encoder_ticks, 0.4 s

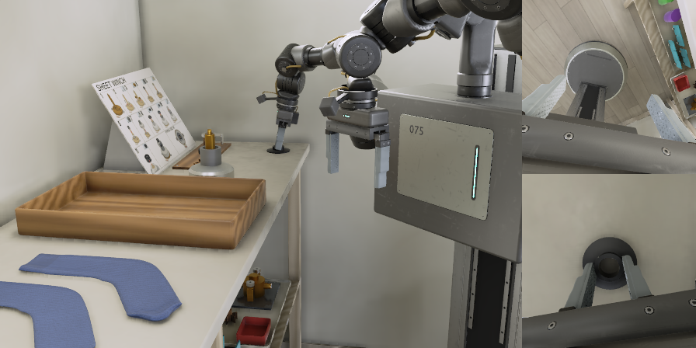R joints 61 137 -90 69 -65 32 -111, -89 -824 22, 16 -12 -98, -60 -80 0, 37. L joints 143 -3 -95 113 -56 45 -143, 314 -43 169, 0 0 -100, 0 -100 0, 110. Torso joints 565. Base. Camera 1045 721 468, -55 -79 -27, -82 57 -2
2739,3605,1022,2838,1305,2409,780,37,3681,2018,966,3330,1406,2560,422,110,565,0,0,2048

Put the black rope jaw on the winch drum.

2709,3629,1086,2902,1282,2400,829,27,3680,2019,966,3331,1407,2559,421,110,565,0,0,2048
